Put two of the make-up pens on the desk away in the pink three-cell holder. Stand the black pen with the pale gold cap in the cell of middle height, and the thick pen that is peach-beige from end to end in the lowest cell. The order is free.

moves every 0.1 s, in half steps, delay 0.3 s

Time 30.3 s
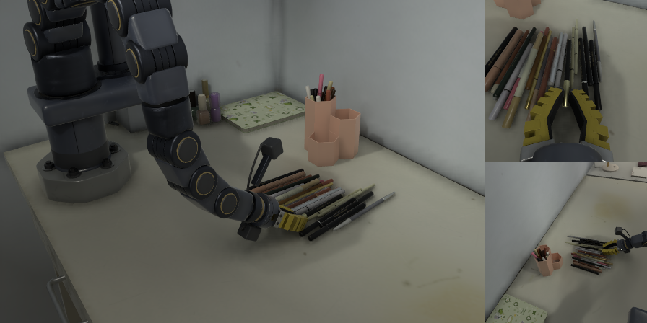C528 R515621428562557553565500424006e474544398

R498470500e503470506
R500472498
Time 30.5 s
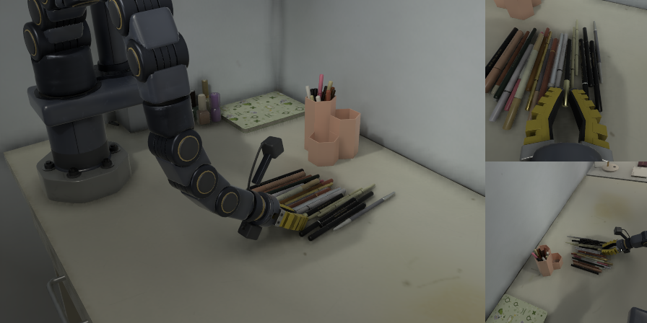C528 R515619428562557553565500424005e475543399

R500482498
hold
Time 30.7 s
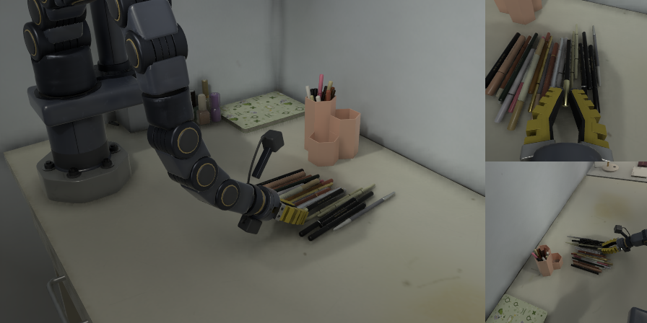C528 R515617428562557553565500424005e475540400

hold
hold
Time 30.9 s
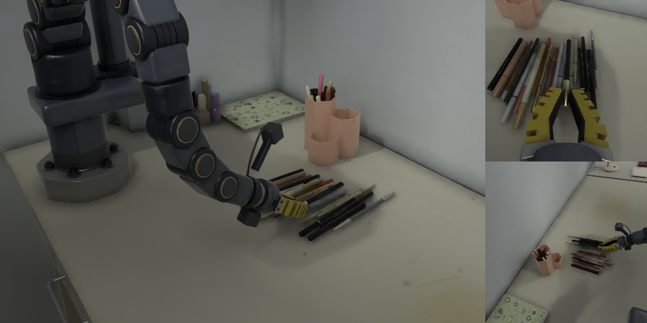C528 R515615428562557553565500424005e475537400

R502498502496494496500
R505492506489488493500
R507486511481480488500
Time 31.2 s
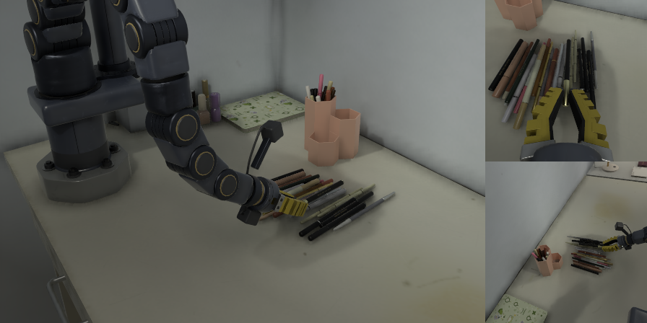C528 R515615428562557553565500424005e475537400

R510480517474472483500
R512474521469464477500
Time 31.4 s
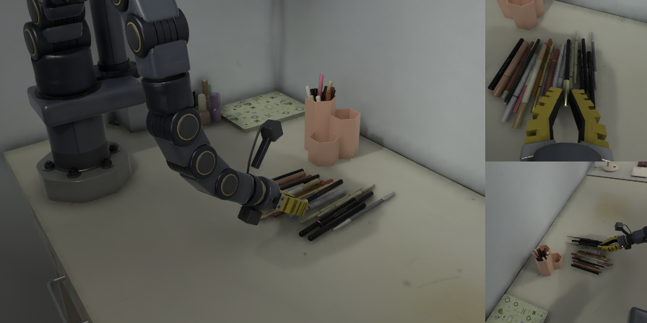C528 R516614429561558554569493428005e475536401

R515470525465460473500
R515468527463458472500
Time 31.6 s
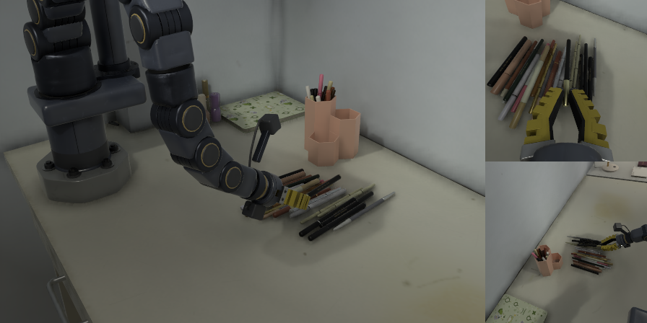C528 R516612430560559554574484435005e477534403

R513470527463456472500
R513470525465456471500
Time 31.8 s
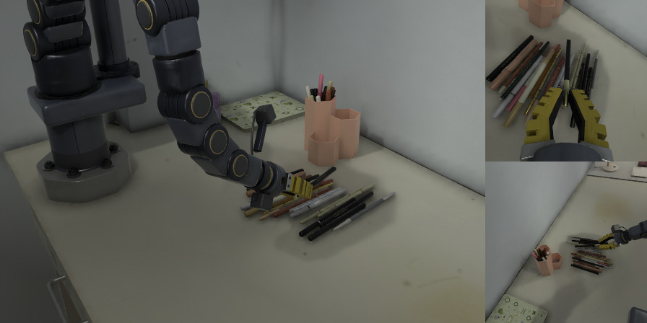C528 R518609433557560555581469450005e479530405

R515468525467454471500
R515470525467454471500
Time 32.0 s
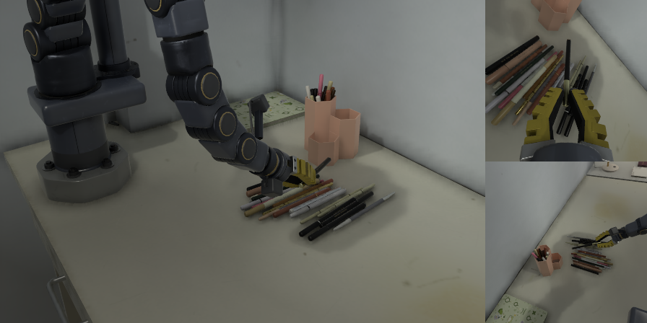C528 R519605436555562556583454469005e481526409

R515472527467454471500
R513470525469454471500
